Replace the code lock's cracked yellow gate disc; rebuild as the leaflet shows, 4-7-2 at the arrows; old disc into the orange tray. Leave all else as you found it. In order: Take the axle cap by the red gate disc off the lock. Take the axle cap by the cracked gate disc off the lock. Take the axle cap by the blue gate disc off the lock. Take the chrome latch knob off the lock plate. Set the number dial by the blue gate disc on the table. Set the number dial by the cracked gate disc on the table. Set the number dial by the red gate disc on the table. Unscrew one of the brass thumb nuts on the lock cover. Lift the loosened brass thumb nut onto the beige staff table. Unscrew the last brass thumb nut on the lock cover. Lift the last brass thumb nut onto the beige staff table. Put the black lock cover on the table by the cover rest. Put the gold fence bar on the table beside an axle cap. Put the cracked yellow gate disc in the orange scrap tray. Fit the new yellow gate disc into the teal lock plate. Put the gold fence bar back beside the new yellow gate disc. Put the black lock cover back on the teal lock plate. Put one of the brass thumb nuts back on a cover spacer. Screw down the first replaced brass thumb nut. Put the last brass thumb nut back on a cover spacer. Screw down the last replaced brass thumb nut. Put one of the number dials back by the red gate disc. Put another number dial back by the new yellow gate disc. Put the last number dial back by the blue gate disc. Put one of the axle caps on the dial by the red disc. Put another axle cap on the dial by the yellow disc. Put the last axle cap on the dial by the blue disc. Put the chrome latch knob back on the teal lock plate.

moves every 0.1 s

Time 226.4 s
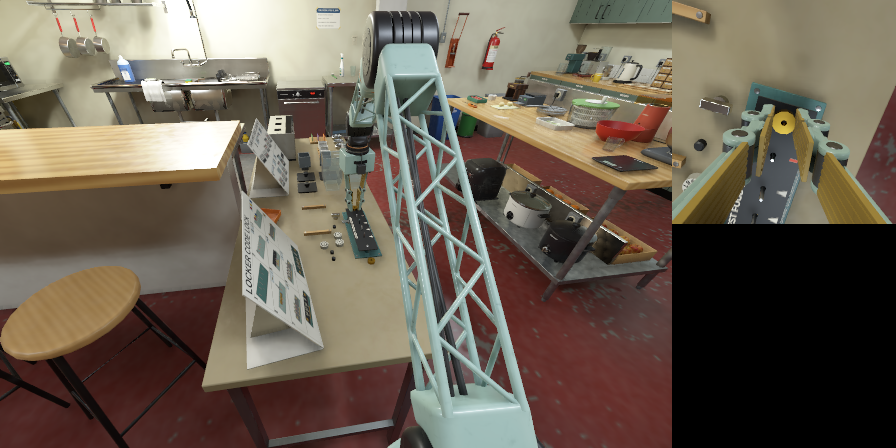C536 R520657498500600500598500520024e527512396 E469536

R500500501500539500500
R500500501500539500500
R500500501500540500500
R499500500500540500500
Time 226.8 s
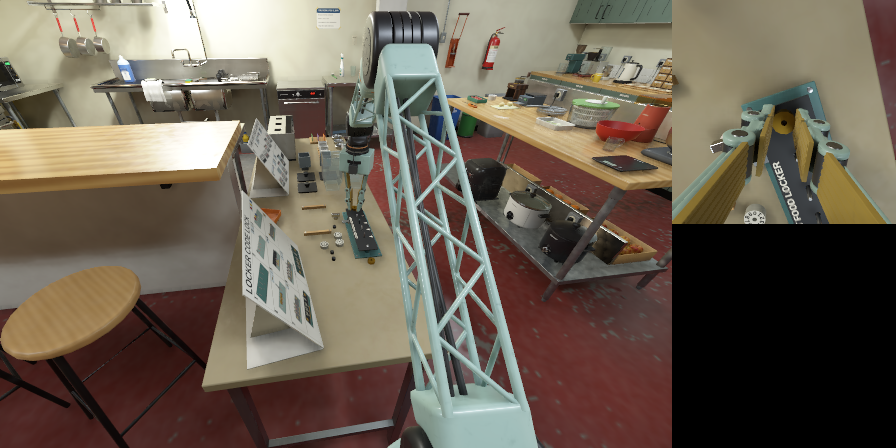C536 R520657498500600500592500461024e527512397 E469536

R499500500500539500500
R499499501500539500500
R500499501500539500500
R500499501500539500500
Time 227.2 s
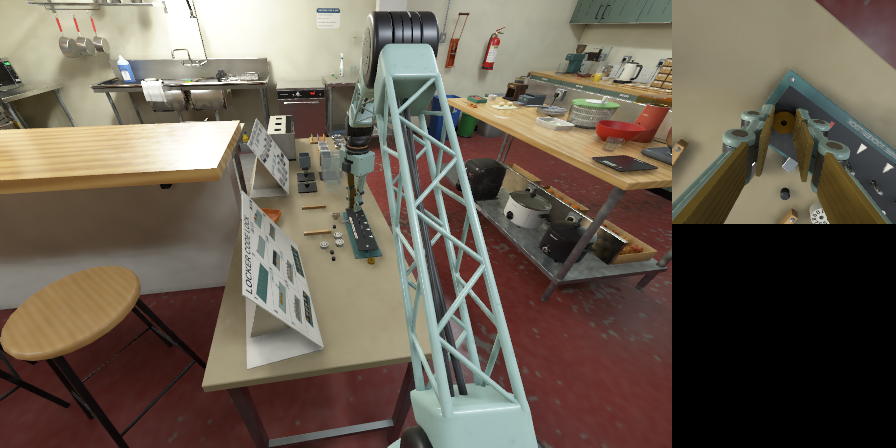C536 R520657498500600500554500416024e527512397 E469536

R499499501500539500500
R499499501500539500500
R499499501500539500500
R500499501500540500500
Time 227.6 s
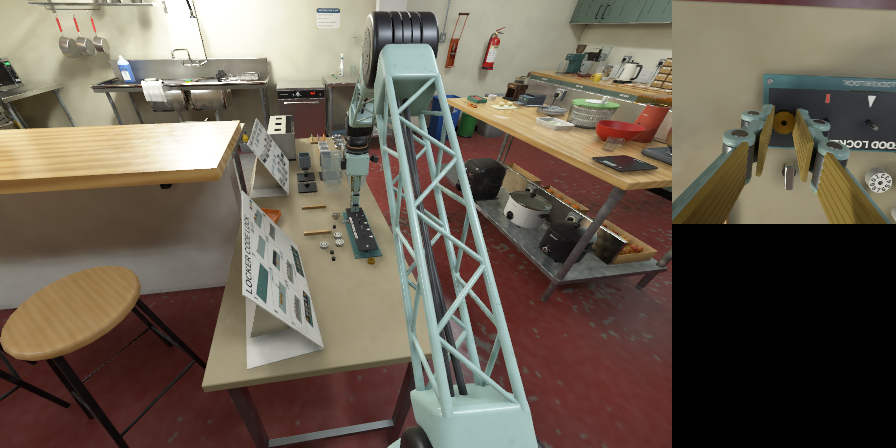C536 R520657498500600500496500400024e527512397 E469536

R500499501500540500500
R499499501500539500500
R499499501500539500500
R499499501500539500500
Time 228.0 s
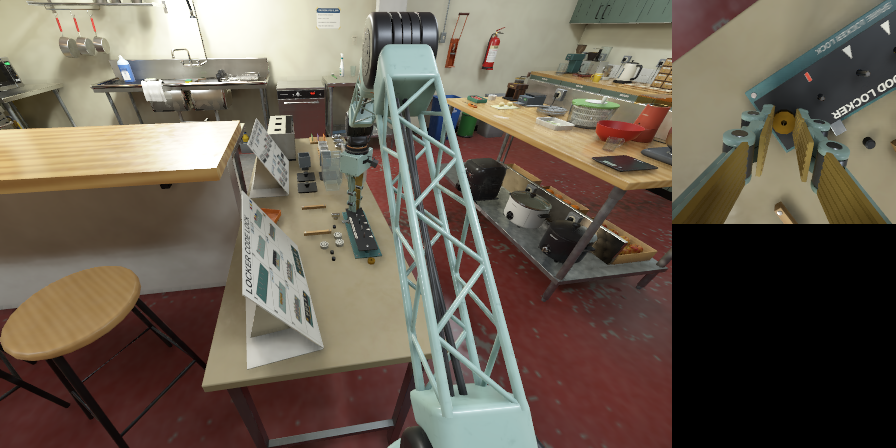C536 R520657498500600500440500420024e527512397 E469536

R500499501500539500500
R500499501500539500500
R499499501500539500513
R499499501500529500500
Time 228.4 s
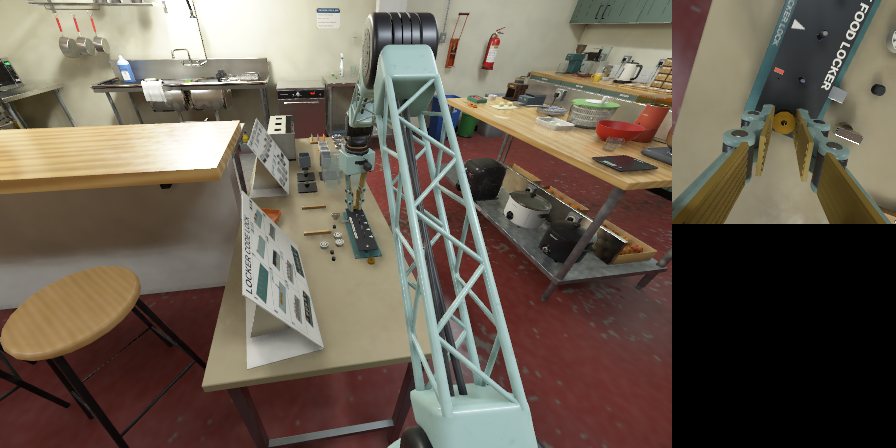C536 R519657498500600500406500466028e527512397 E469536

R499499501501513500500
hold
hold
R501500499499489500500
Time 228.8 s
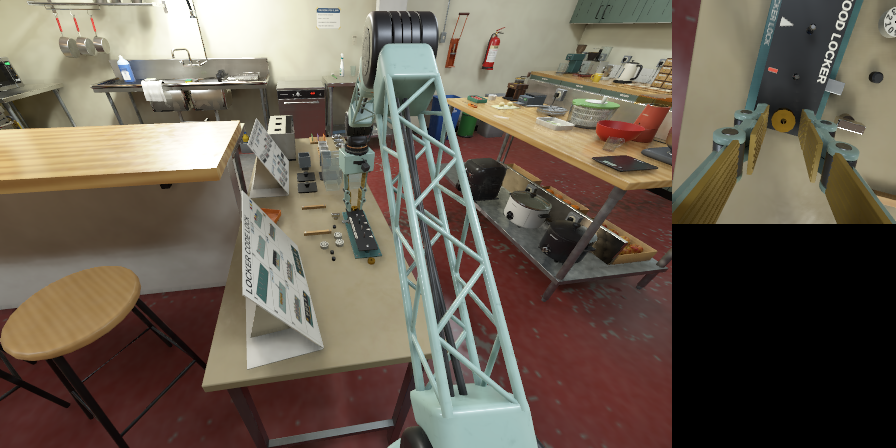C536 R519657498500600500405500470037e527512396 E469536

R501500499499473500500
R500500500500463500500
R500500500500461500500
R500500500500461500500
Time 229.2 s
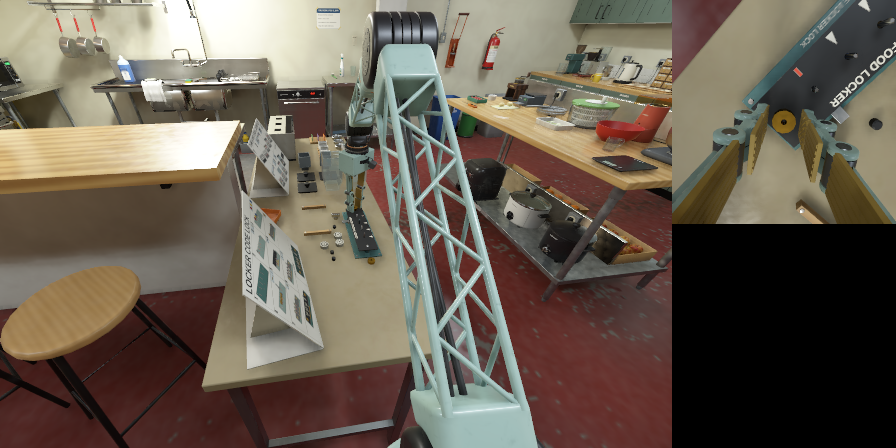C536 R520657498500600500434500425037e527512397 E469536

R500501500500461500500
R500500500500461500500
R500500500500461500500
R500500500500461500500
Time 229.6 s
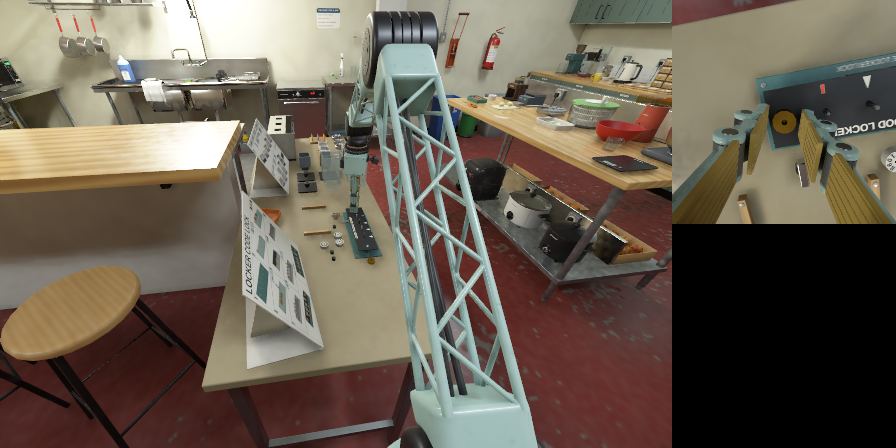C536 R520657498500600500489500401037e527512397 E469536

R500500500500461500500
R500500500500461500500
R500500500500461500500
R500500500500461500500
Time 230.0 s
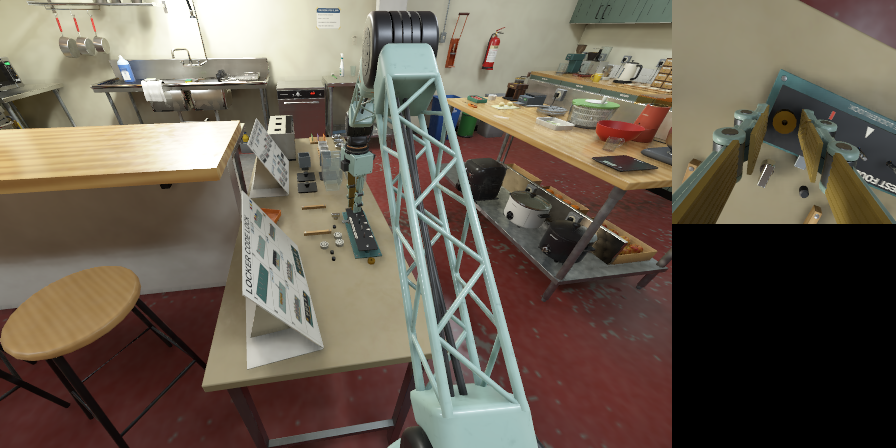C536 R520657498500600500548500412037e527512396 E469536

R500500500500461500500
R500500500500461500500
R500500500500461500500
R500500500500461500500
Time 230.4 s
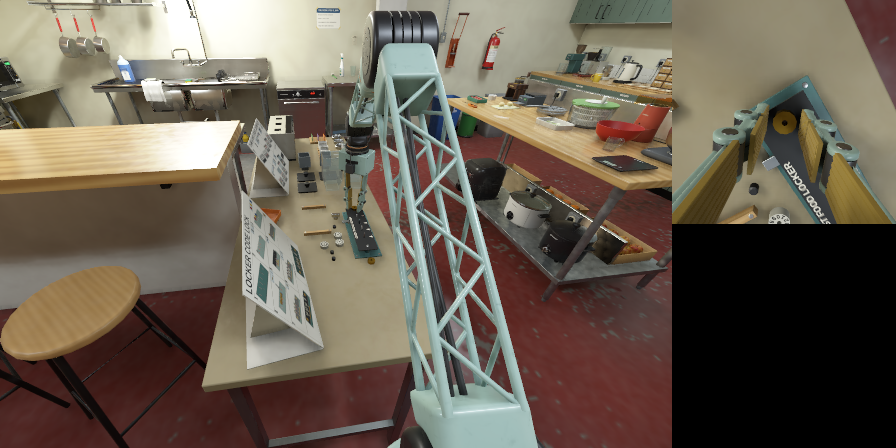C536 R520657498500600500589500455037e527512396 E469536

R500500500500461500500
R500500500500461500500
R500500500500462500500
R500500500500462500500
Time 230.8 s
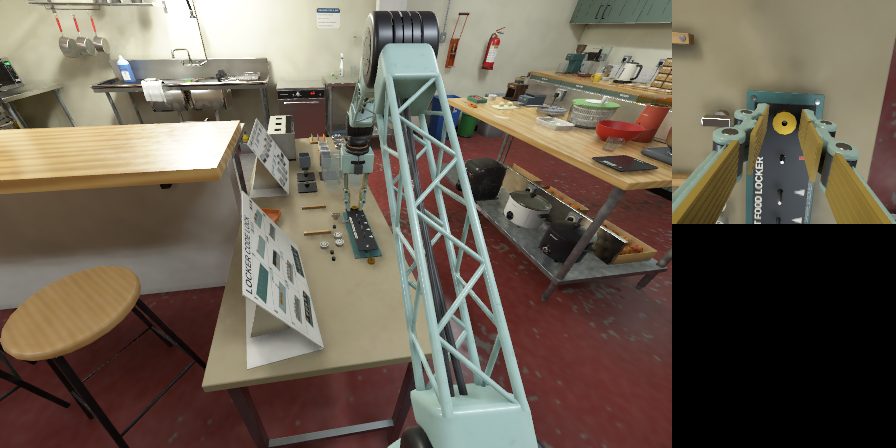C536 R519657498500600500599500513037e527512396 E469536

R500500500500461500500
R500500500500461500500
R500500500500461500500
R500500500500461500500
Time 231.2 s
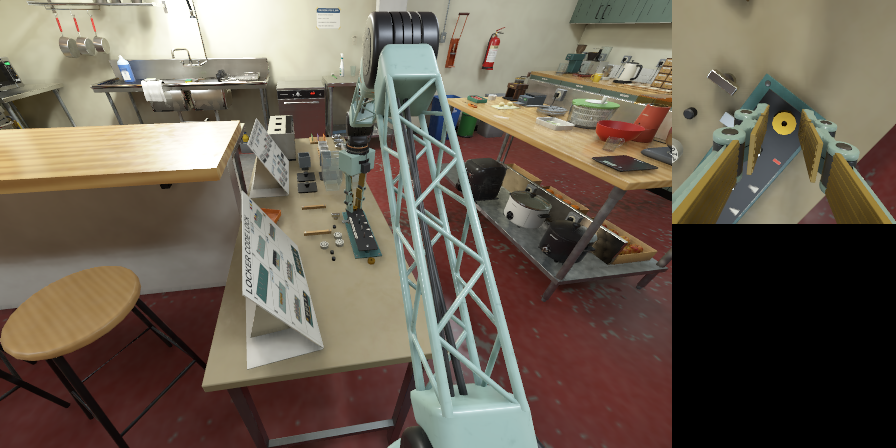C536 R519657498499600500574501567037e527512397 E469536

R500500500500461500500
R500500500500461500500
R500500500500461500500
R500500500500461500500
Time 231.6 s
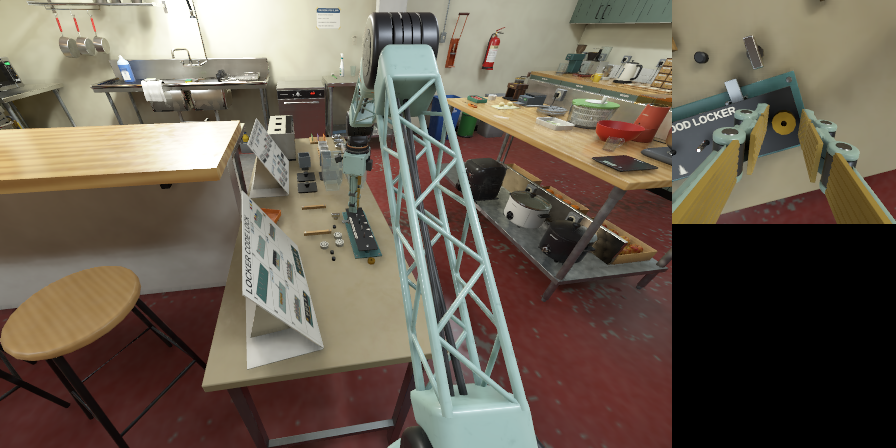C536 R519657498499600499522501597037e527512397 E469536

R500500500500461500500
R500500500501462500500
R500500500501462500500
R500499500500461500500
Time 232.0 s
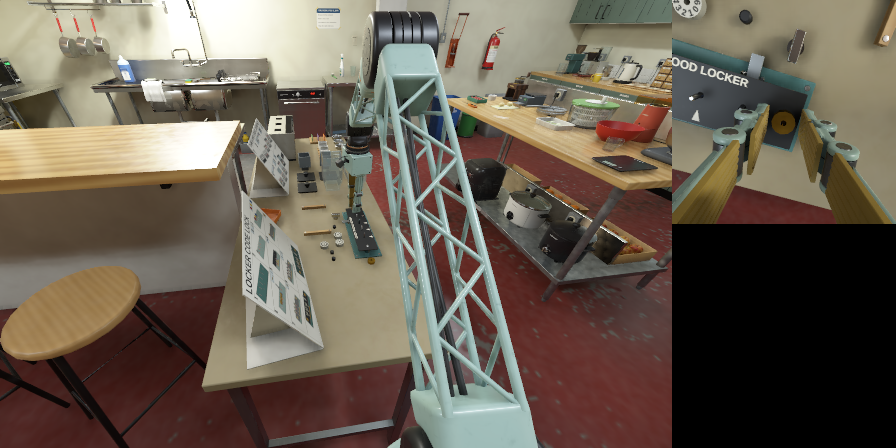C536 R519657498500600500471500596037e527512397 E469536

R500500500500461500500
R500500500500461500500
R500500500500461500500
R500500500500466500500
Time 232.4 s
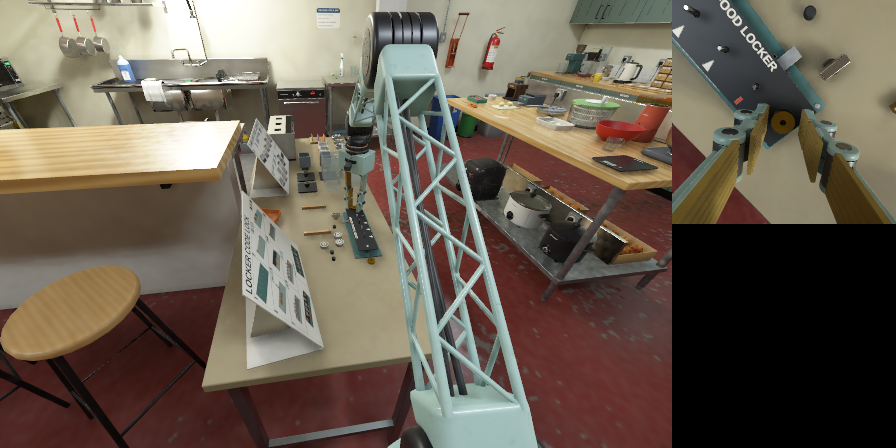C536 R519657498500600500417500556037e527512397 E469536

R500500500500481500500
hold
hold
R500500500500501500463
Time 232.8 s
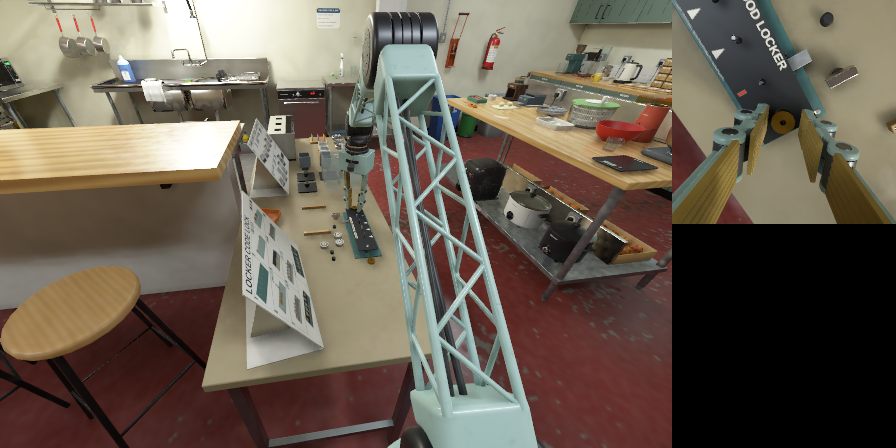C536 R519657498500600500412500548037e527512397 E469536

hold
hold
hold
hold
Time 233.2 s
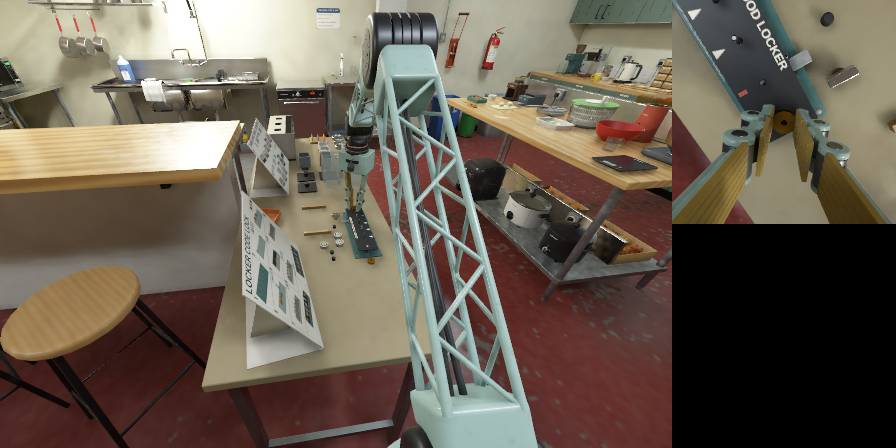C536 R520657498500600499412500548024e527512397 E469536

hold
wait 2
R500500501500517500500
R500500501500535500500
R500500500501541500500
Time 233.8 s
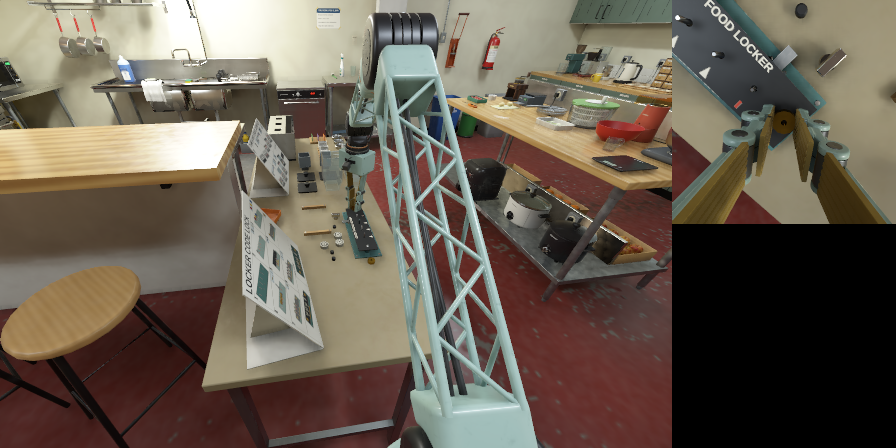C536 R520657498500600499433500574024e527512397 E469536

R499500500500541500500
R499500501500541500500
R499500501500541500500
R500500501500541500500
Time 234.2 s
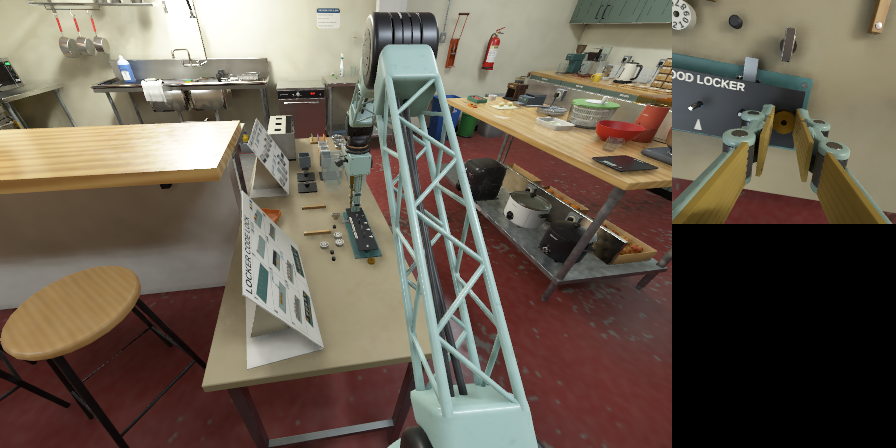C536 R520657498500600500489500599024e527512397 E469536

R500500500500540500500
R500500501500540500500
R499500500500539500500
R499500500500539500500
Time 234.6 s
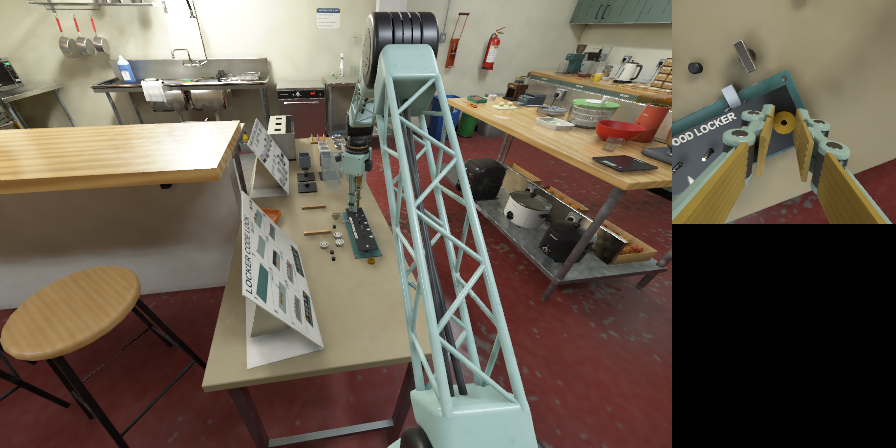C536 R520657498500600500548500588024e527512397 E469536

R499500501500539500500
R500499501500539500500
R500499501500539500500
R500499500500539500500
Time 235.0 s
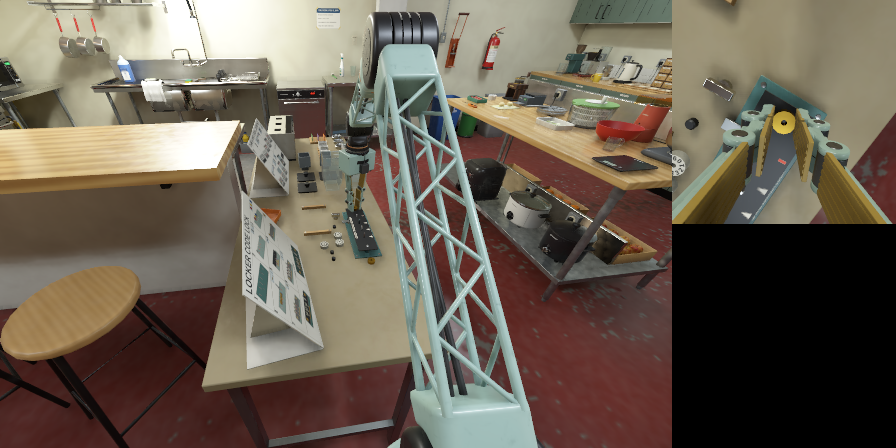C536 R520657498500600500590500545024e527512397 E469536

R499499500500539500500
R499499500500539500500
R499499501500539500500
R500499501500539500500
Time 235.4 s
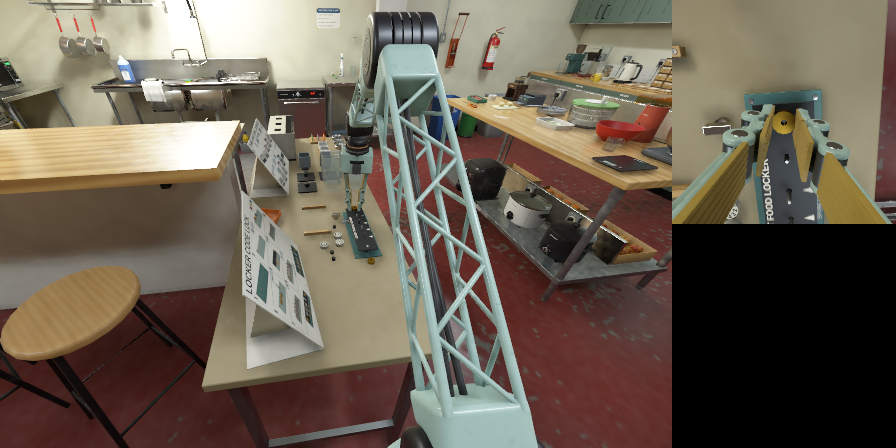C536 R520657498500600500600500493024e527512397 E469536

R500499501500539500500
R500499500500539500500
R499499500500539500500
R499499500500539500500
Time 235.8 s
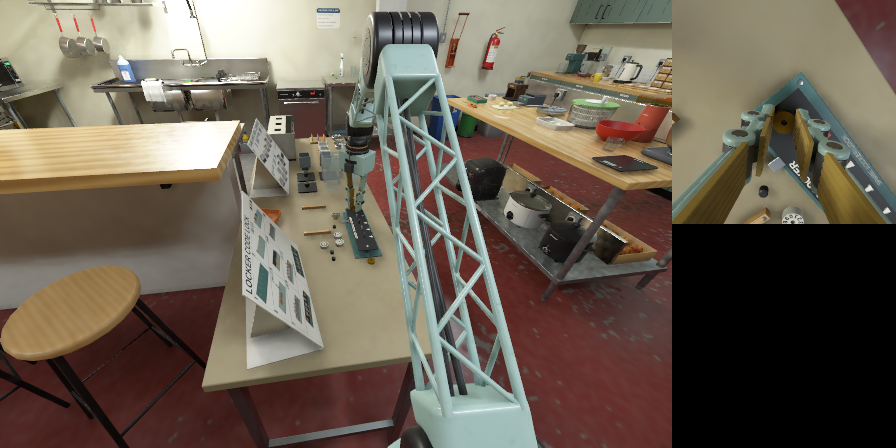C536 R520657498500600500573500432024e527512397 E469536

R499499501500539500500
R500499501500539500500
R500499501500539500500
R499499501500539500500
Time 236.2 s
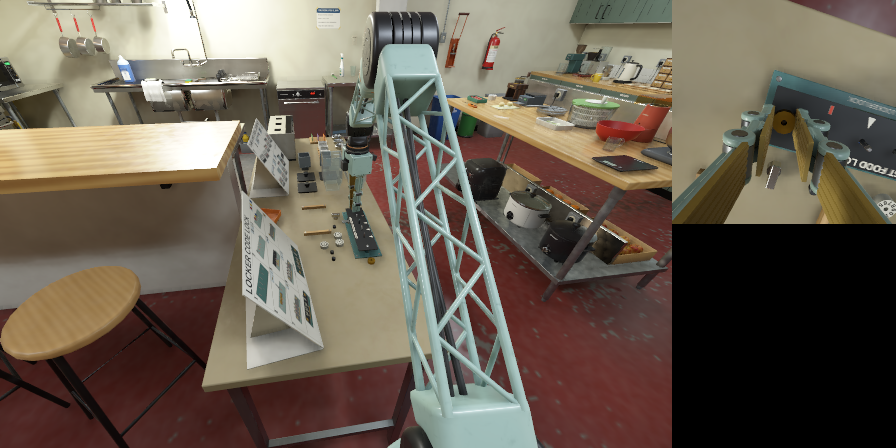C536 R520657498500600500522500402024e527512397 E469536

R499499501500539500500
R499499501500539500500
R500499501500539500500
R500499501500539500500
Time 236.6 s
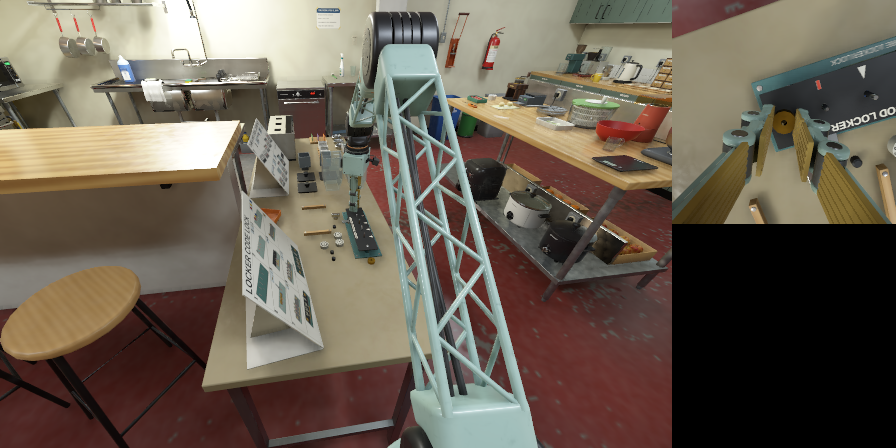C536 R520657498500600500463500407024e527512397 E469536

R499499501500539500500
R499499501500539500500
R499499501500539500500
R500499501500539500500
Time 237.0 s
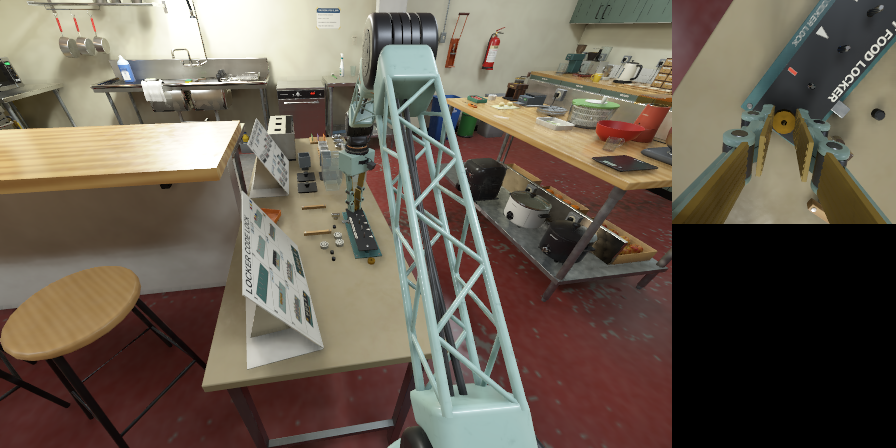C536 R520657498500600499417500444024e527512397 E469536

R500499501501538500500
R500499500501525500500
R500499500500510500500
hold
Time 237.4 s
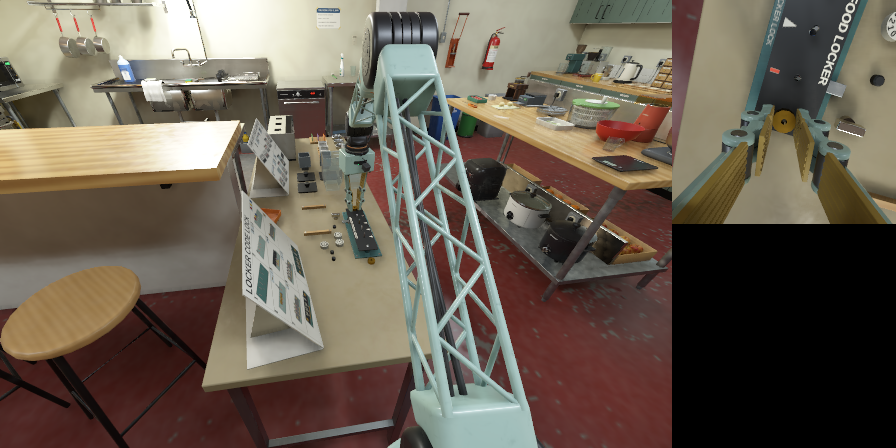C536 R520657498500600500405500470025e527512397 E469536

hold
hold
R500498500
R500497500
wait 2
R500497500500501500514
hold
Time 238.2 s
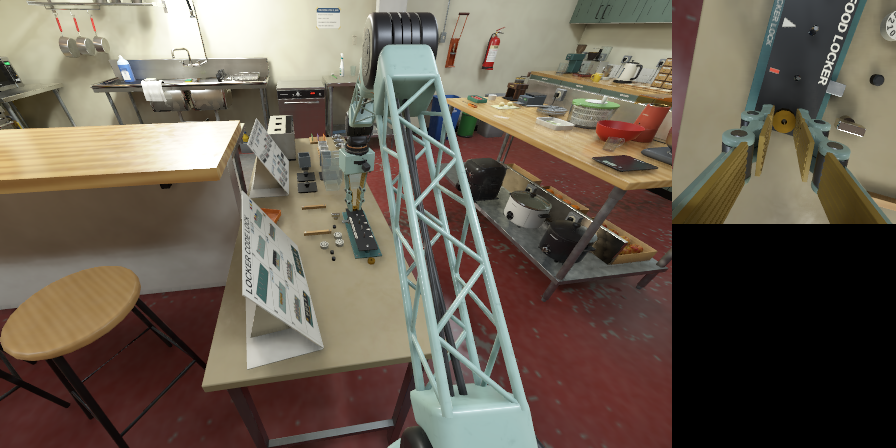C536 R520657498500600500405500470025e527512397 E469536

hold
hold
hold
hold
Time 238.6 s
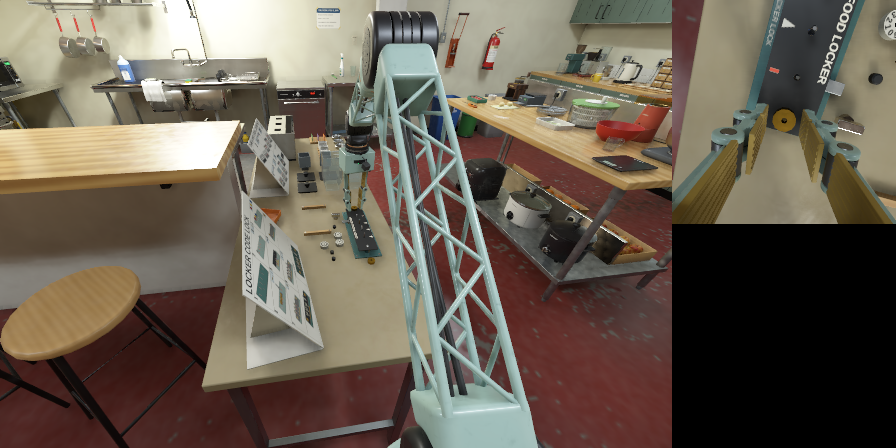C536 R520656498500600500404500471039e527512396 E469536

hold
hold
R500493497500483500500
R501486492500467500500
R503483481500462500500
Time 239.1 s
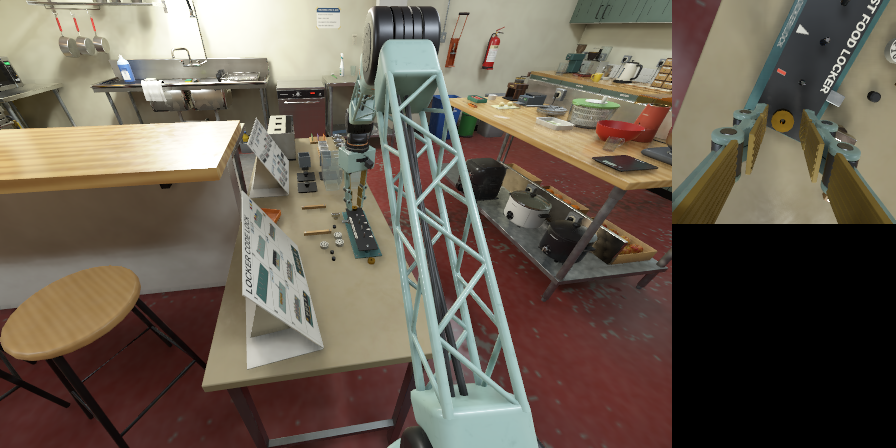C536 R520653496500600500414500448039e527509395 E469536

R505487471500461500500
R506491462500461500500
R506495456499462500500
R507499454498462500500
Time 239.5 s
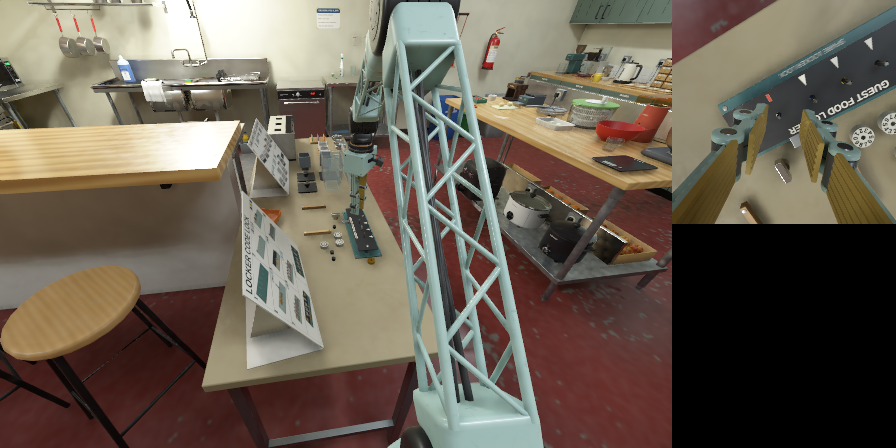C536 R522650481500600502458502409039e529496384 E469536

R507499454498461500500
R507499454498461499500
R507499454498462499500
R507500455498462500500
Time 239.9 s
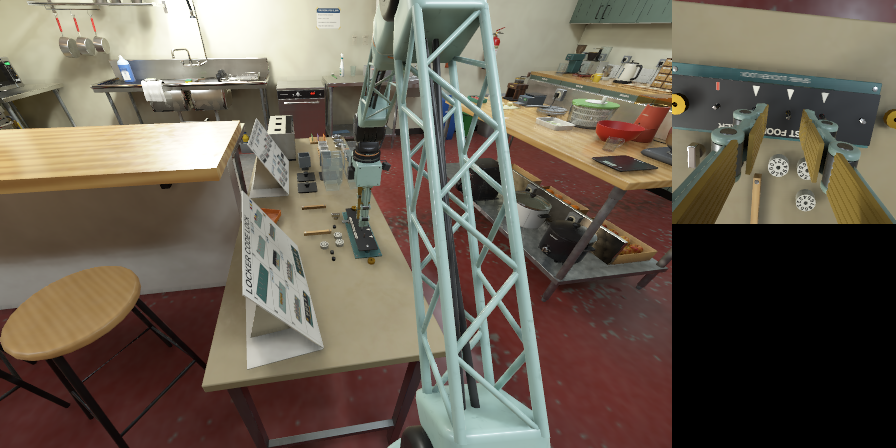C536 R525650460500600502517502401039e530485372 E469536

R507500455498461500500
R506500454497461499500
R506500454497462499500
R507503455498462499500
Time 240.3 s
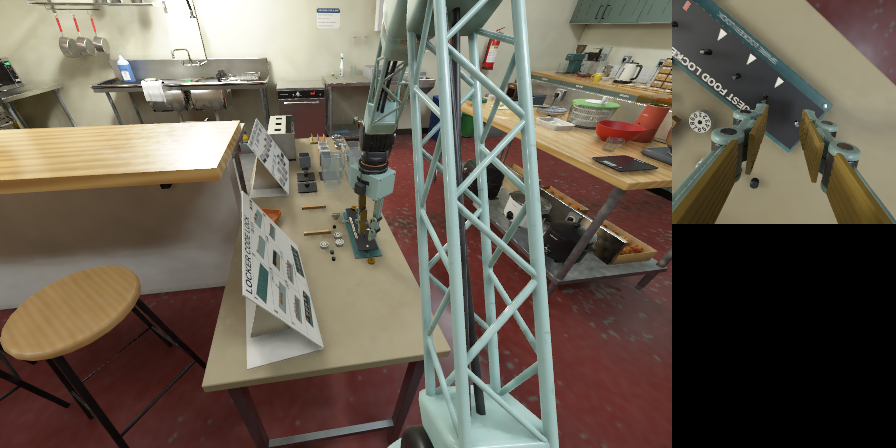C536 R528650440500600502569502428039e532476361 E469536

R507508458498462500500
R505515466498461500500
R504521477498461499500
R502520487498462499500
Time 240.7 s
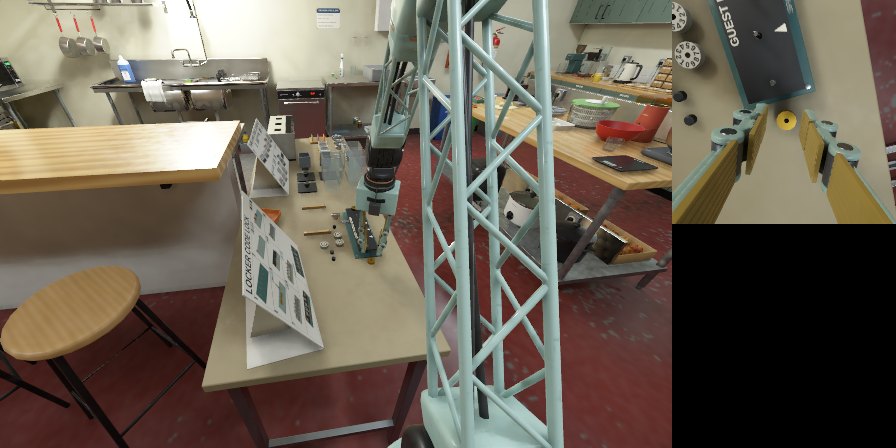C536 R530654426499600502596501473039e533473358 E469536

R500516495498464499500
R500509498498478499500
R500502500499493500500
hold
